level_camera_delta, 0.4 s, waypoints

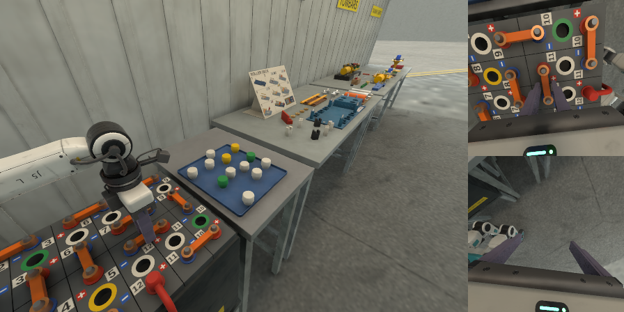R 492 256 210, 0 100 0, 99 0 13, 128. L -221 420 295, 0 100 0, 73 0 -68, 30. Base. Camera 465, 0 54 84, 100 0 0

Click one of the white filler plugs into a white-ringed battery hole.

R500500500 L496444501500500500500 B500500500
